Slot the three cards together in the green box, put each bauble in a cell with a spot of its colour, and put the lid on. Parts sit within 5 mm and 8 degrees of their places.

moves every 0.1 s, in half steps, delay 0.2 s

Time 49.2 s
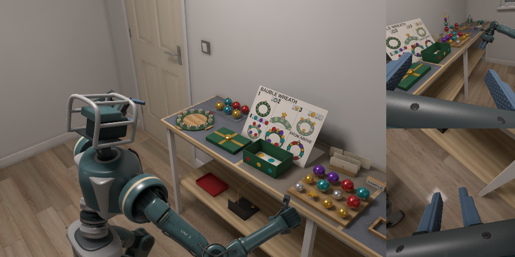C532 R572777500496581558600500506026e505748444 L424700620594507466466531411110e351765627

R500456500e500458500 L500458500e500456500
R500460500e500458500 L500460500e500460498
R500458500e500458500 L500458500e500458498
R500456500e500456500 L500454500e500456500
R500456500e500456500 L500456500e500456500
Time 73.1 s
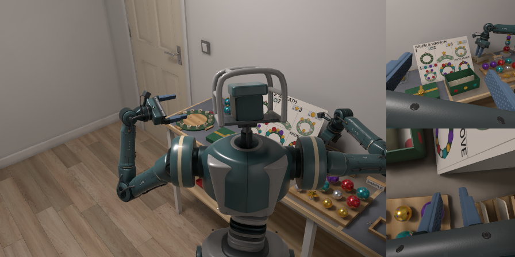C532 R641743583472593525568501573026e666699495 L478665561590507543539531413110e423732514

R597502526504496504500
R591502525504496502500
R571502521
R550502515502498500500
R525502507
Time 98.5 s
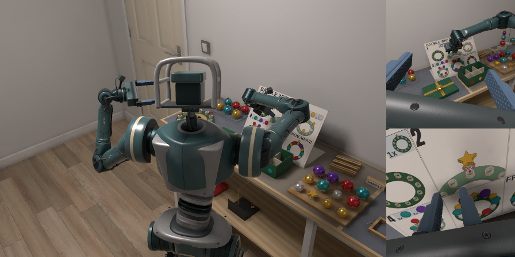C532 R589727641559572537553500415026e594677558 L448665602597507525522531408110e383732568

B516537481
B516538481
B517539480
B517539480
B517540480
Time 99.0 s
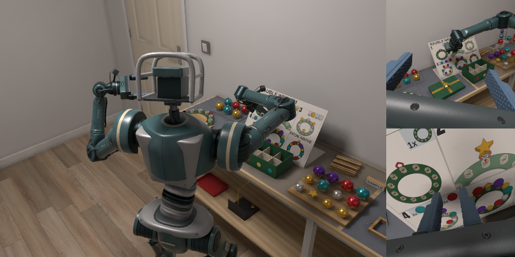C532 R582727648561572533547500412026e582677565 L438665618598507518515531406110e371732589

B517540480
B518541479
B518541479
B518541479
B518541479
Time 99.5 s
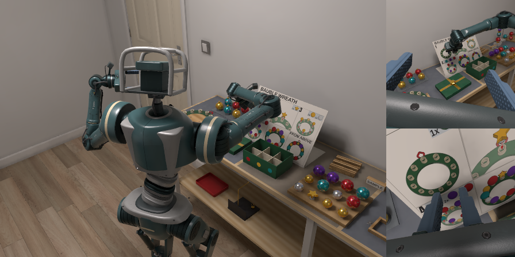C532 R575727655564572528540500408026e568677573 L430665637599507510508531405110e361732613

B518541479
B518542479
B518542479
B518542478
B518542478
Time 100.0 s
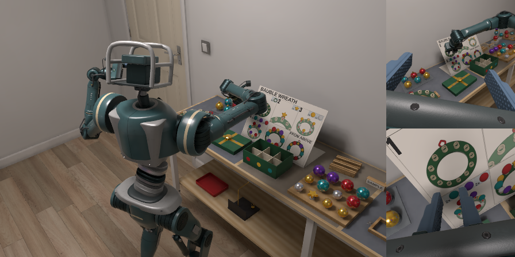C532 R568727664566572523533500406026e555677582 L422665657600507503500531405110e351732638

B518542479
B518541479
B518541479
B518541479
B517541480
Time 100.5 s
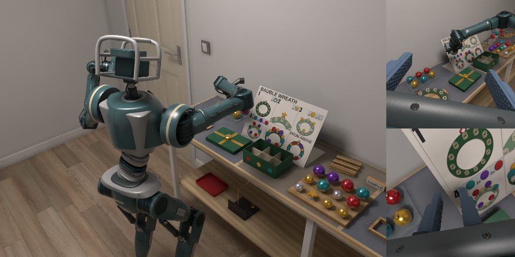C532 R562727672567572517525500403026e543677592 L416665677600507495493531405110e344732664

B517540480
B517540480
B517539479
B517539480
B516538481
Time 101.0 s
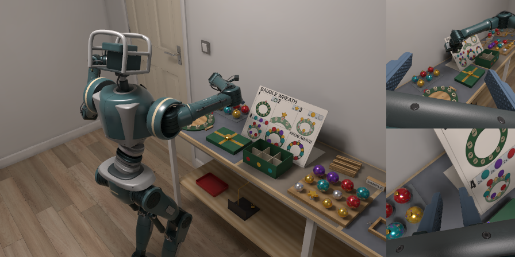C532 R557727682568572512518500402026e532677603 L412665697599507487486531406110e339732690

B516538481
B516537481
B516536482
B515535482
B514534482
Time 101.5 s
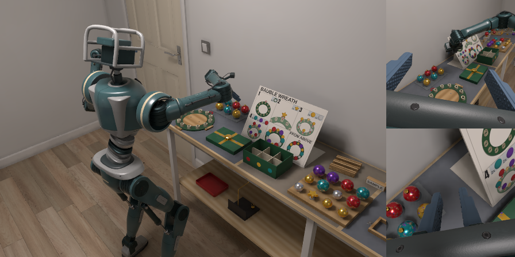C532 R553727690569572507511500401026e522677613 L409665717598507480479531407110e336732714

B514533483
B514532484
B514531484
B513530485
B512529485
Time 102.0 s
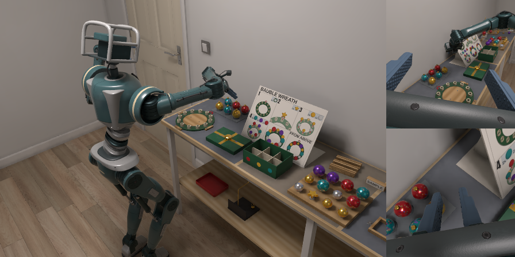C532 R550727698569572503504500400026e514677623 L408665734596507474473531409110e335732735

B511528486
B511527486
B511526487
B511524488
B510523489
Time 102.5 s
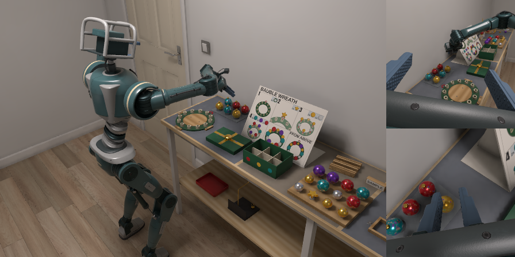C532 R548727705569572499499500400026e508677632 L408665748595507469468531410110e335732753

B509521489
B508520490
B508519490
B507518491
B507516492
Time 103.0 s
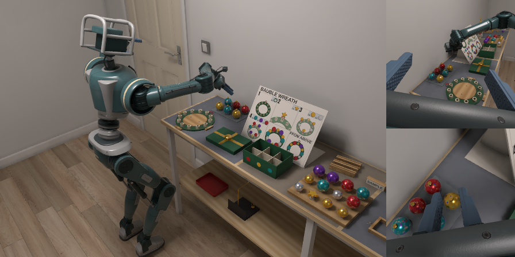C532 R546727710569572496495500400026e504677639 L408665759593507465465531412110e335732767

B506514493
B505512494
B504511494
B504510495
B504509496
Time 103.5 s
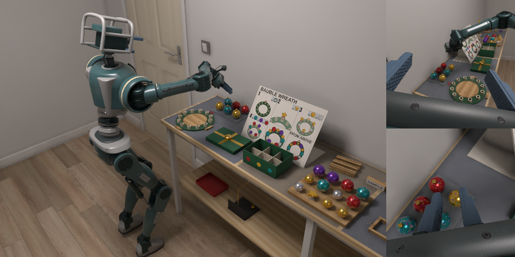C532 R546727714569572495492500400026e501677643 L409665766592507463462531413110e336732775

B503507497
B502505497
B501503498
hold
hold
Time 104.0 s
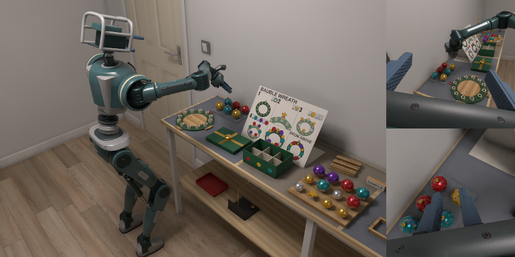C532 R545727716569572494491500400026e500677645 L409665770592507461461531413110e337732779

hold
R502510500
R504528500500498500500
R502560500
R502582500
R500578500
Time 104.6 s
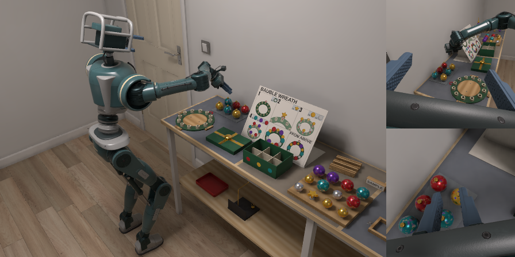C532 R546731716569572494491500400026e500680646 L409665770592507461461531413110e337732779

R500556500
R500528500
hold
hold
R519518494
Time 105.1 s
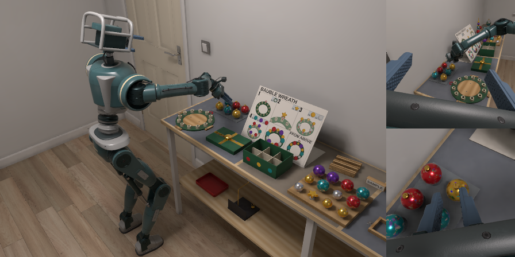C532 R546746716569572494491500400026e500686647 L409665770592507461461531413110e337732779

R541534488
R545542485
R535538490
R519532494
R508526497
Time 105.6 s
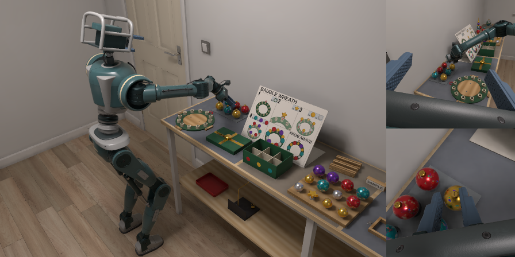C532 R553753713569572494491500400026e499690647 L409665770592507461461531413110e337732779

R502516500
hold
hold
R500498500500500500495
hold
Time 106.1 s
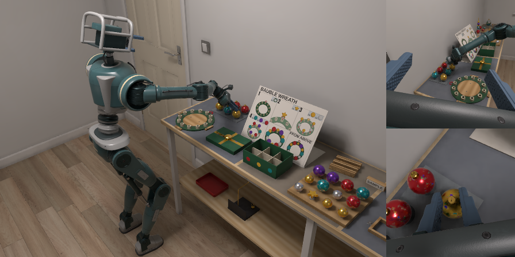C532 R555758713569572494492500400026e499692648 L409665770592507461461531413110e337732779

R500500500
R500500500500500500495
hold
R500502500500500500495
hold
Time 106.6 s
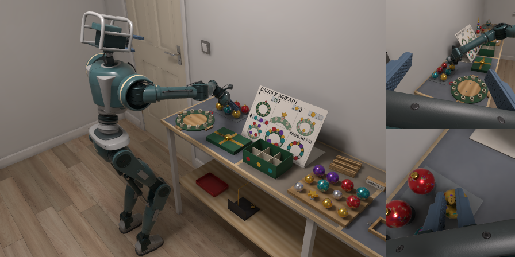C532 R555757713569572494491500400016e499692648 L409665770592507461461531413110e337732779

R498504500500500500497
hold
R498504502500500502497
R500504502500500502497
R498504502500500502497
R498504500500500500497
R498504500500500500497
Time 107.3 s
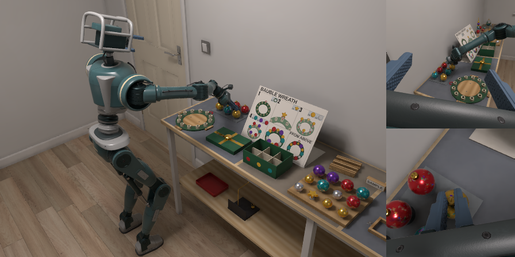C532 R555757713569572494491500400012e499692648 L409665770592507461461531413110e337732779

hold
R500498502
R500474502
R500442500e505462489
R500412498500500500497
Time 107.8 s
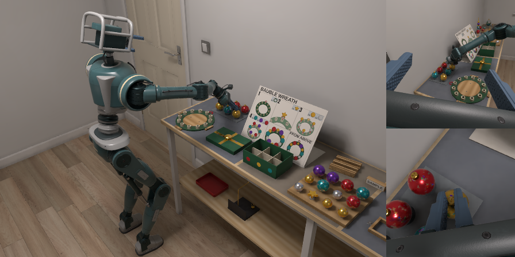C532 R555755713569572494491500400012e499691648 L409665770592507461461531413110e337732779

R499400492
R498410464500506502500
R497426432500512500500
R494456404500516500500
R495482392500516500500
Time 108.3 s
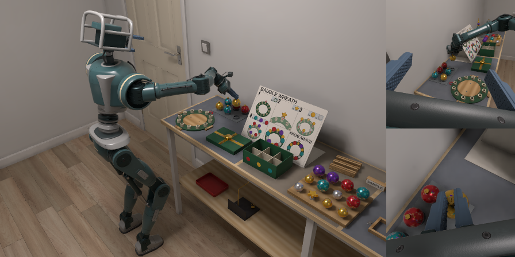C532 R554733706569572491487500401012e501679638 L409665770592507461461531413110e337732779

R494496384500518500500
R494496384500520500500
R496496384500520500500
R498496384500520500500e481494418
R502496385498518502500
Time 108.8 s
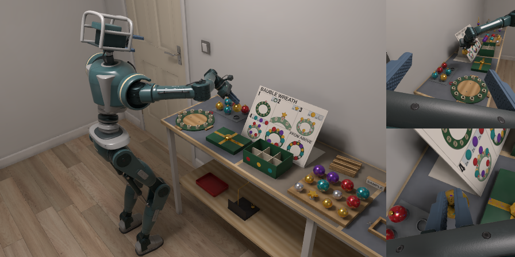C532 R552729676567572481471501404012e500678614 L409665770592507461461531413110e337732779

R506494385498518502500
R512494386500520500500
R518496385500520500500
R523496389500518500500
R527496391500518500500
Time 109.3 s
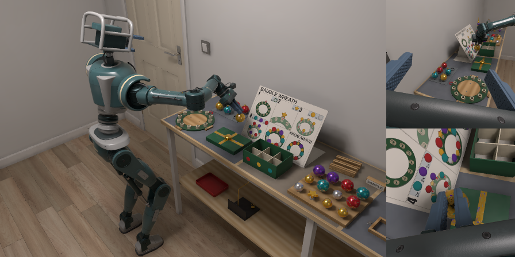C532 R554728645562572469455500411012e492679593 L409665770592507461461531413110e337732779

R533496390498520500500
R537498392498520500500
R539498395500518500500
R541496395500518500500
R543496395500518500500
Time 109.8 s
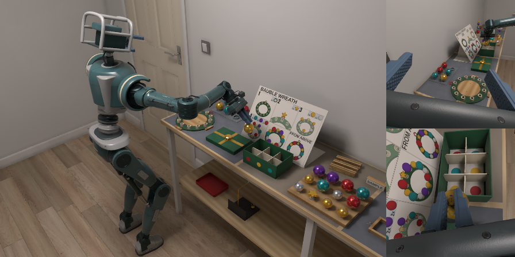C532 R562727616556572459441500419012e484681581 L409665770592507461461531413110e337732779

R543500397500518500500
R540514405500516498500
R534530418500514498500
R521544450498510500500e505500506
R508546483498504500500e507498507 Le502500498
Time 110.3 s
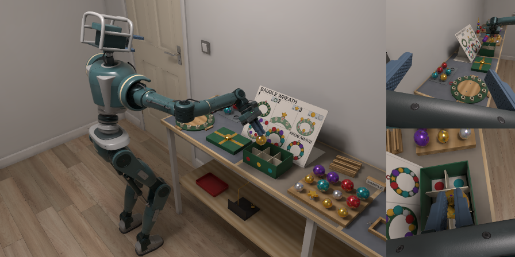C532 R573730590549572451429500430012e482682579 L409665770592507461461531413110e337732779

R500530500
hold
hold
hold
R503520506
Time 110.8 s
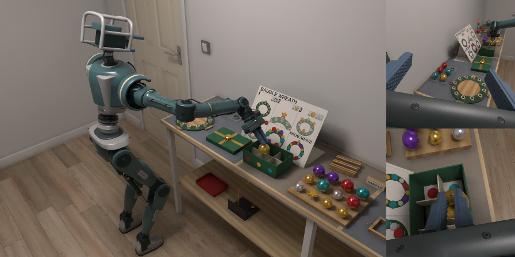C532 R574736587548572450428500431012e483682580 L409665770592507461461531413110e337732779

R503540510
R501552508
R500552504
R500554500
R500552500
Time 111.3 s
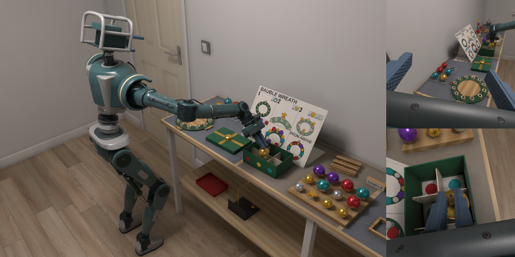C532 R574746589548572450428500431012e485684582 L409665770592507461461531413110e337732779

R500544500
R500534502
R500524500
R500518500
hold
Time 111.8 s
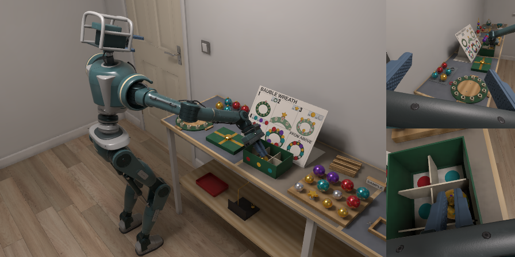C532 R574756589548572450428500431012e487686585 L409665770592507461461531413110e337732779

hold
R500500500
hold
R500500500500500500509
hold
hold
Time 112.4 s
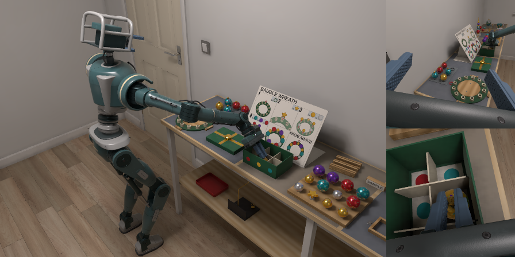C532 R574758589548572450428500431016e487687585 L409665770592507461461531413110e337732779

hold
R500496500
R500474500
R498446502500500498505
R494426517500496498500
R488422535500492500500
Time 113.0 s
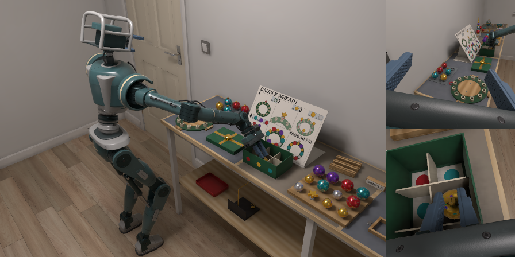C532 R574754589548572450428500431021e486685584 L409665770592507461461531413110e337732779

R477446565500484502500
R469478588500480500500
R464498598498478500500e507492507 Le500500502
R464504602500476500500
R465504604500476500500
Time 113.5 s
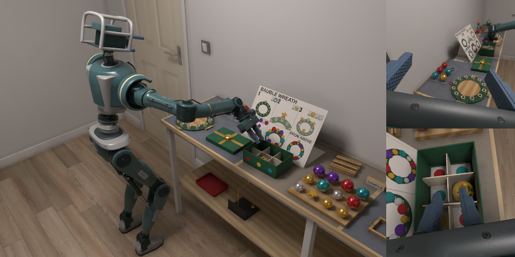C532 R569741604554572456437500422026e484683581 L409665770592507461461531413110e337732779

R462506602500476502500
R466506602500476502500
R469506604500476500500
R473506605500476500500e529494545 Le500502500
R477504607500476500500e530492551
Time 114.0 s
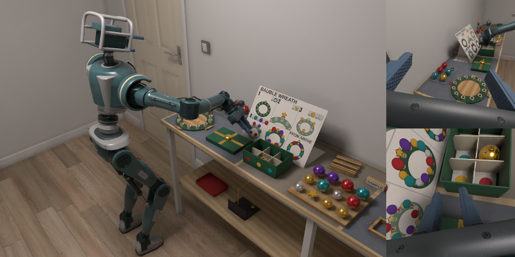C532 R560742632562572469456499410026e489683588 L409665770592507461461531413110e337732779

R481504609502476500500e528494553
R483506608502476500500
R489504608500476500500
R493504609500476500500
R498506611500476502500
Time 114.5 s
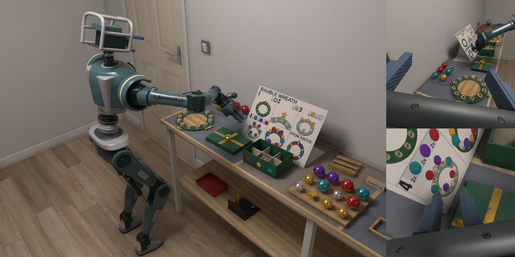C532 R554743661568572483476500403026e497682603 L409665770592507461461531413110e337732780

R500506611500476502500
R503504608500476500500e514500575
R505504608500476500500e510498577
R508504610502476500500e506500578
R508504610502476500500
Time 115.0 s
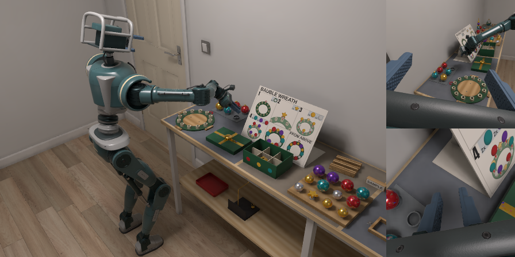C532 R555745690569572498498499400026e501682623 L409665770592507461461531413110e337732779

R507504606500476500500
R506502600500478500500
R504504580500482500500
R504502556502488500500
R503500528502494500500
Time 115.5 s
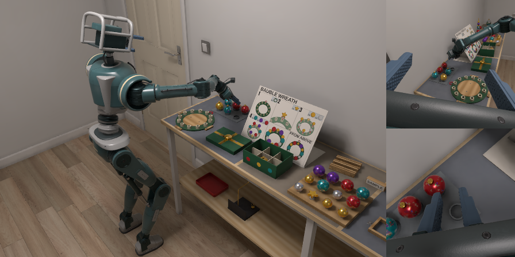C532 R557746718568572512518500402026e501685643 L409665770592507461461531413110e337732780

hold
hold
hold
R516510502
R535522508
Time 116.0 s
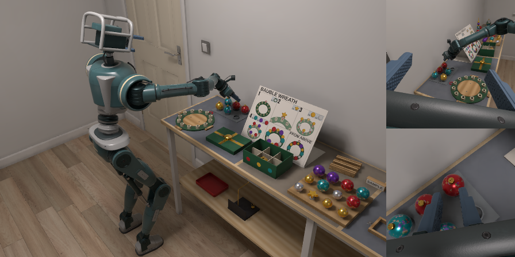C532 R557746723567572516523500403026e500685645 L409665770592507461461531413110e337732780

R548532513
R552532513
R539530510
R523526506
R510522503
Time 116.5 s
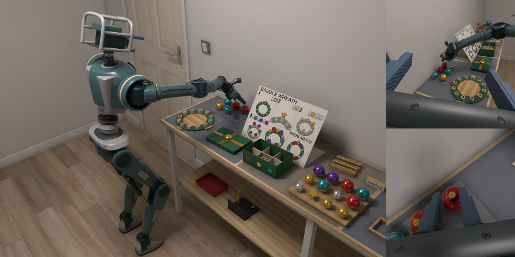C532 R568753725567572515522500403026e498692653 L409665770592507461461531413110e337732780

R504518500
R500512502
hold
R500500500
R500500498500500500495
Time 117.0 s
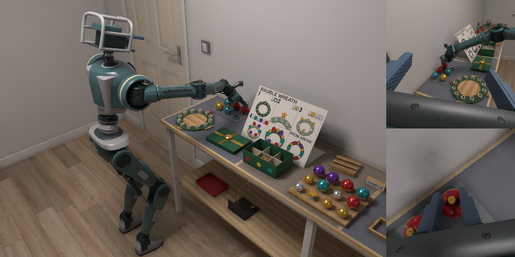C532 R570757726567572516522500403026e497694655 L409665770592507461461531413110e337732780

hold
hold
R500500500500500500495
hold
R500502500500500500495
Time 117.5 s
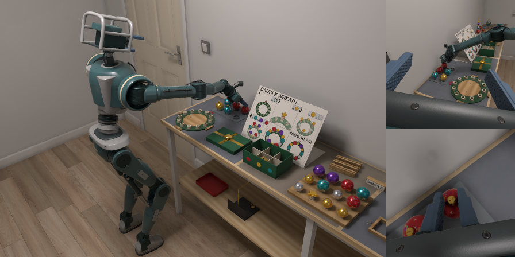C532 R570757726567572516522500403016e497694655 L409665770592507461461531413110e337732780

hold
R500502500500500500497
hold
R500502500500500500497
R500502500500500500497
R500502500500500500497
R500502500500500500497
R500502500500500500497
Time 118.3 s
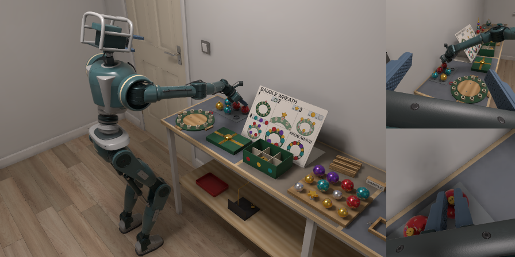C532 R570757726568572516522500403012e497694655 L409665770592507461461531413110e337732779

R500502500500500500497
R500498500500500500497
R500474500
R500442500
R500412500
R497400492e510442477 Le502500500
R487406469498502502497
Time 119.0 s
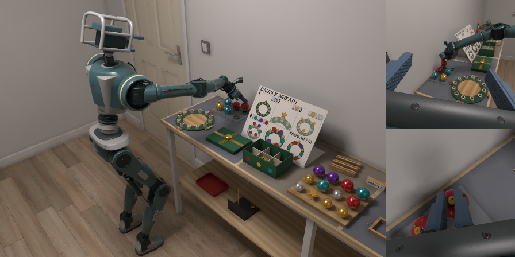C532 R570747726568572516523500403012e498689652 L409665770592507461461531413110e337732780

R476426440
R465458415500504500500
R460484402
R457498396500506500500
R457500396
